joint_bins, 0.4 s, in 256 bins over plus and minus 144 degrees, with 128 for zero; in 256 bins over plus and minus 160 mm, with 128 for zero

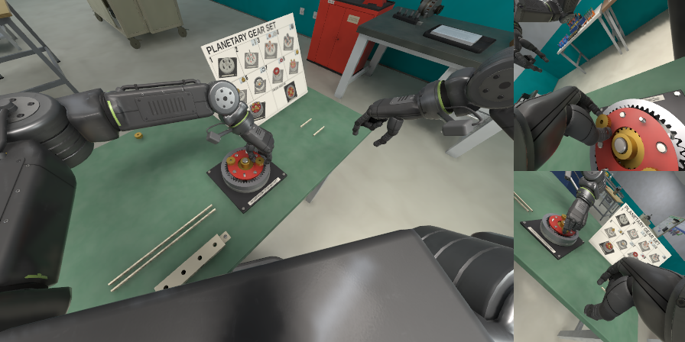R joints 124 106 -103 133 101 -74 -6, 351 -341 182, 1 0 -100, 82 58 1, 25, tips 12 13 105, 12 66 106, 5 36 62, -9 33 55, -18 33 50. L joints 93 15 -98 93 120 -57 -52, 409 -89 83, 1 1 -100, 50 87 1, 11, tips 13 -23 104, 13 -55 105, 5 -38 53, -8 -35 48, -18 -35 43. Torso joints 648. Base. Head -13 57. Camera 121 -17 485, 53 -12 -84, -22 -98 0

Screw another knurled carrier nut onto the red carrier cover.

127 128 130 128 128 128 128 80 128 128 128 128 128 128 128 128 128 128 128 128 128 128 128 129 128 126 128 130 128 126 0 128 137 131 127 120 131 128 128 128 128 128 128 128 128 128 127 128 128 128 128 128
